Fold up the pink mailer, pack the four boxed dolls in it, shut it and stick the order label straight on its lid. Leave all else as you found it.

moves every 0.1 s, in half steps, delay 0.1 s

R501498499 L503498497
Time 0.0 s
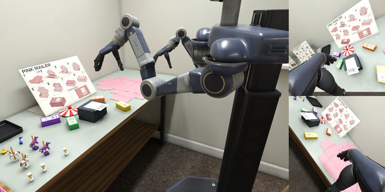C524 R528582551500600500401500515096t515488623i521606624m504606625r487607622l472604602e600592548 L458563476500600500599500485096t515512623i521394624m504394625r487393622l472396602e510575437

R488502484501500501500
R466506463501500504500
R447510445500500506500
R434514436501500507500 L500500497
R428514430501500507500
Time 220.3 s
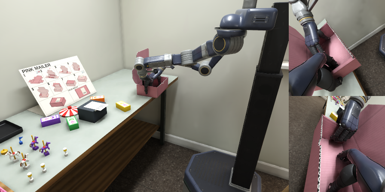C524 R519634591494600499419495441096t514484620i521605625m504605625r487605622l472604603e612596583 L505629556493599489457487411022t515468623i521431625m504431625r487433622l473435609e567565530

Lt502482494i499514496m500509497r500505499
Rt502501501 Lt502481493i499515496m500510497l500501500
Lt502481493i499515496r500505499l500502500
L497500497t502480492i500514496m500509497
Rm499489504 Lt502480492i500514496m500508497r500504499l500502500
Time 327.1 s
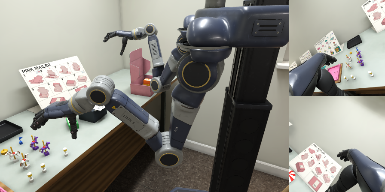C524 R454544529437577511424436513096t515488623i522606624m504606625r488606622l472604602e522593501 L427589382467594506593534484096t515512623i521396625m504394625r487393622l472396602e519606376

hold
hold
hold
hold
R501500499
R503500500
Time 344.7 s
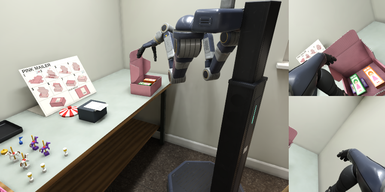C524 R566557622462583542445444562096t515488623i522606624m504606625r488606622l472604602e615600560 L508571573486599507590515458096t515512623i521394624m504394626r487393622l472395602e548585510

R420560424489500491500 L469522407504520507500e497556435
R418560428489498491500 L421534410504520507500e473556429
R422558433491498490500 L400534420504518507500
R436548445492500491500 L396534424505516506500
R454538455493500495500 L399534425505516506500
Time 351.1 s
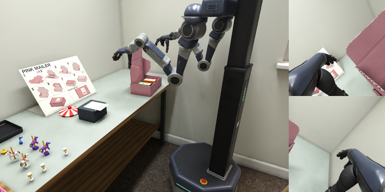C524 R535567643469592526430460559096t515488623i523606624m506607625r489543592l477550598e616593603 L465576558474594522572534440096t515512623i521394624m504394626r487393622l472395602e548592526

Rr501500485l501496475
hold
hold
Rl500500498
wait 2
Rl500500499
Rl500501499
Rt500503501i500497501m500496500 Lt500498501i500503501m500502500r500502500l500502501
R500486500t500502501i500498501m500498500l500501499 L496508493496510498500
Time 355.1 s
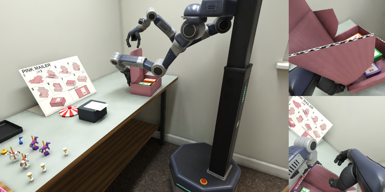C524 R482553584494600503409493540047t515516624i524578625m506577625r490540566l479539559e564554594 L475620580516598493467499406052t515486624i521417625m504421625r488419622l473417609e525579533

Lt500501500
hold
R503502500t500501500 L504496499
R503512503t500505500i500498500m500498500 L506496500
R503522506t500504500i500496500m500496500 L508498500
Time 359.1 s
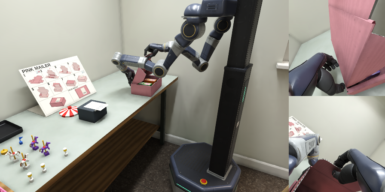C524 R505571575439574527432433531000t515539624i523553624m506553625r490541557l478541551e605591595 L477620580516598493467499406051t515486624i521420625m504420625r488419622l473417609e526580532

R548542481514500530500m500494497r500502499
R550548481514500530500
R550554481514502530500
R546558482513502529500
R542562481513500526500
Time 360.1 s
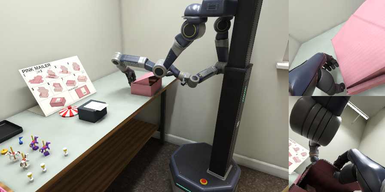C524 R527598565412529538473404512000t515539623i523553624m506553625r490543556l478542551e644596585 L477620580516598493467499406051t515486624i521420625m504420625r488419622l473417609e526580533

R512554495507502510500
R504524499
R501506501
hold
hold
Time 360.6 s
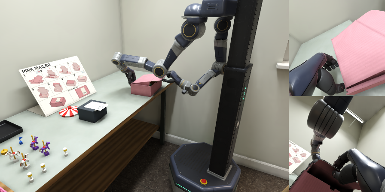C524 R529606564411522540480403509000t515539623i523553624m506552624r490543556l478542551e640596587 L477620580516598493467499406051t515486624i521420625m504420625r488419622l473417609e526580533

hold
hold
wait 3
R499496501
R493472504
R485444508499500499500
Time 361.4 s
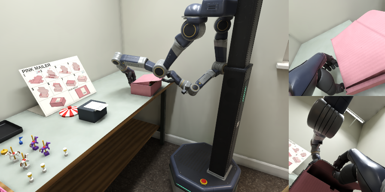C524 R529605565411523540479403509000t515539623i523552624m506552624r490543556l478542551e640596587 L477620580516598493467499406051t515486624i521420625m504420625r488419622l473417609e526580533

R480434510
R472436514
R465444515501500504500
R457450518504500510500 Lt501500500
R449458522506500513500
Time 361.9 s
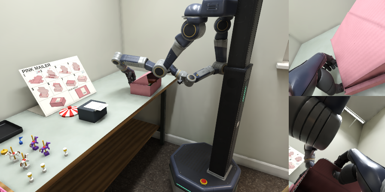C524 R521589568411521540480402509000t515539623i523553624m506553625r490543556l478542551e640596587 L477620580516598493467499406051t514486624i520420625m504420625r488419622l473417609e526580533

R445466526506500513500 Li501500500
R439478528505498512500
R435490530505500512500t501505499m499492496 Lt504500500i502500500
R435504530506500513500
R439516528506500516500 Lt505501501
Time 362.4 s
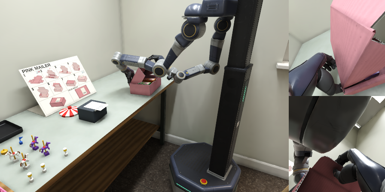C524 R507579574409507541494400503000t515544622i524557625m506556626r490543556l478542551e625596591 L476620581515599493468499405051t512486624i519420625m504420625r488419622l473417609e526580533

R461532519509500522500 Lt506501501i503501500
R487536506513500526500
R500526500509500519500 Li502501500
hold
R503504500
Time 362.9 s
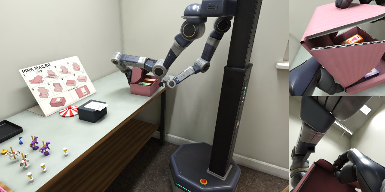C524 R500584577409487540512401495000t514540623i524555625m505554625r490543556l478542551e608593594 L477620580516599493467499406052t516486625i522420625m504420625r488419622l473417609e526580533

Lt503500500
Rt501504499i499495498m500493497
R501508501t500501500i500498500m500498499 Lt502500499
R501512504t500499500i500501500m500501500
R503514503500498500500t500498500i500502500m500502500 Li500501500
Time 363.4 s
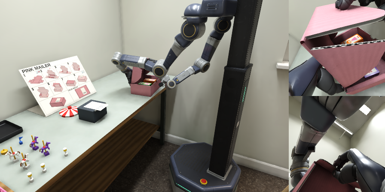C524 R500584578409487540512401495001t514540624i524555625m506555626r490543556l478542551e608592594 L477620580516599493467499406052t516487624i522420625m504420625r488419622l473417609e526580533

R503514503t500500499i500499500m500499500 Lt501500500
R504512502500500497500t500499500i500499499m500499499 Li499500500
R506512500499500496500t500496500i499502499m499501499
R507512499497500494500t500492501i500507499m500508499r500498504l501498502
R507512499497500494500t500495501i499504499m500505499r500499504l501498503 Lt500500501
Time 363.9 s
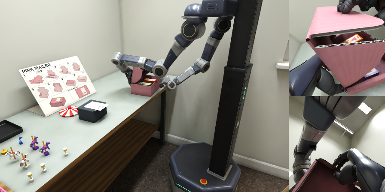C524 R500587578409489540510401495009t514536623i524560625m505560626r490543556l478542551e608593594 L477620580516598493467499406052t516487624i521420625m504420625r488419622l473417609e526580533

R510512499496500493500t501492501i499508499m501508499r500497504l500498505
R513514496495500488500m501505499r500499505
R514514495495500486500t501492500i499507499m501507498r500499505 Li501500500
R519514494494500484500t500494500i499505500m500505499r500500504l501500502
R524518491492500483500t500494500i500505500m500505499
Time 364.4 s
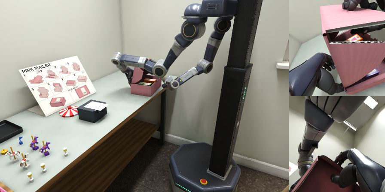C524 R503590576408501540499400500035t515525624i523575624m507575624r490540564l478539557e616595593 L477620580516598493467499406052t515486625i521420625m504420625r488419622l473417609e526580533

R529520490492500483500t500494500i500505500m500505500l500500502
R530524489491500481500t500495500i500503500r500500501l500500502 Lt500500499
R530526489491500478500t500495500i500503500m500503500
R530528489491500476500i500500501m500501501
R530530489489500473500t500495500i500501501m500502501
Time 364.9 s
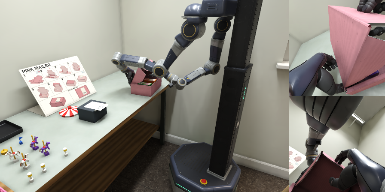C524 R510596573410519539482402507050t515518624i523582625m507583624r490540566l479539559e626596591 L477620580516598493467499406051t515486624i521420625m504420625r488419622l473417609e526580533

R529532487487500471500m500500501
R527534489487500471500t500496500i500501500m500500501
R526538490489500473500
R523540490488500475500i500499500m500498501
R519542494490500480500i500498500m500497500
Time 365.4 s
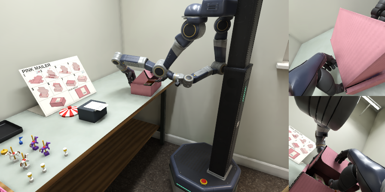C524 R518606570418545536459411518057t515512624i523584625m507585625r490540566l479539560e638597587 L477620580516598493467499406052t515487624i521420625m504420625r488419622l473417609e526580533

R514542495494500484500m500497500 Lt501499501
R509528498496500490500m500497500
Ri501499500m500499500
hold
R499502501
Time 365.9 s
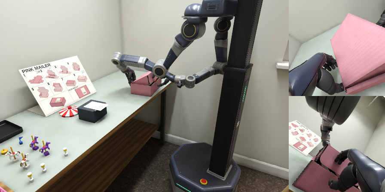C524 R521613569423554533450416522054t515512624i524581625m506582625r490540566l479539560e641596586 L477620580516598493467499406051t515486625i521420625m504420625r488419622l473417609e526580533

hold
hold
R503514500499500496500i500501501
R506528500497500494500i500502501 Lt501500499
R508532500499500496500
R510530499500500497500
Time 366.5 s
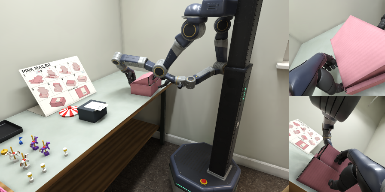C524 R522617568424556533448417523054t515512624i524581626m506582625r490540566l479539560e641596586 L477620580516598493467499406051t515486624i521420625m504420625r488419622l473417609e526580533

R507518499i500502500
hold
hold
L500470503t501501500e498492513
L504440507500498503500
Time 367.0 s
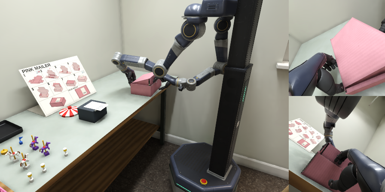C524 R523620568424557533448418522055t515512624i524582626m506582625r490540566l479539560e641596586 L477620580516598493467499406051t515486624i521420625m504420625r488419622l473417609e526580533

L532432514504494513500t500501501
L567440517509490522500
L588448520511488527500t500499500
Ri500500499 L598456516510488526500i499500500
Ri500499500 L596466499508492517500
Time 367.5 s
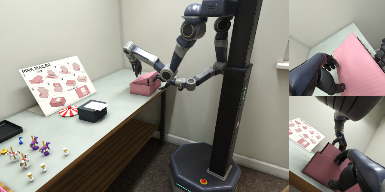C524 R523620568425557533448418522055t515512624i524583626m506582625r490540566l479539560e641596586 L493602585497600501476500403051t516486624i521420625m504420625r488419622l473417609e543589530

R500500500i500499500 L586474481
L563492477
R504498499 L543510482
R523494495499500499500 L527518489500500500500
R544486495 L516518494
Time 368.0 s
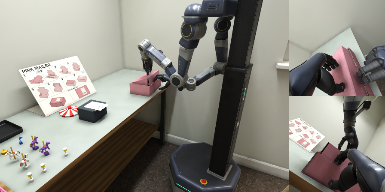C524 R524620568425557533447418523055t515512624i524582626m506582625r490540566l479539560e641596586 L508601581494600503477501403051t516486624i521420625m504420625r488419622l473417609e553594522

R554472518499500496500 L510518496
R556462546496500493500 L510524496
R552458563498500491500e594462463 L510526496
R549458566498500491500 L510526496
R549458566498500491500 L507526496t501501501
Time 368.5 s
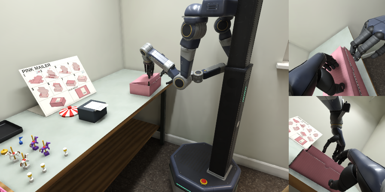C524 R538611578429563531442422524055t515512624i524582626m506582625r490540566l479539560e662590578 L511607580493600503477501403051t514486624i521420625m504420625r488419622l473417609e557595517

R551458565496500493500 L506524497
R547458563496500493500 L506520497
R543462556496500493500e540460461 L503516497
R536468546497502494500e527466456 L501512499
R528476537497502494500e517474463 L501508499
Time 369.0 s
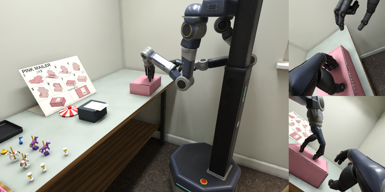C524 R551601595434569528436428527055t515512624i524582626m506582625r490540566l479539560e678578570 L512612580493600503477501403052t515487625i521420625m504420625r488419622l473417609e560596514

R515486519e507486478 L501504499
Re502496493 Lt501500499
L501492499
L501480499
R501500499 L500458497
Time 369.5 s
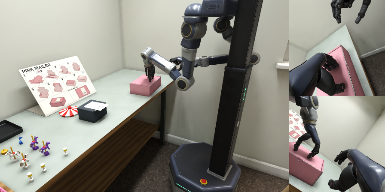C524 R553599598435571528435429528055t515512624i524582626m506582625r490540566l479539560e680575565 L512611580493600503477501403052t515487624i521420625m504420625r488419622l473417609e560596514

L500446497
L501462499
hold
L501498499
R501498499
L500496500500498500500
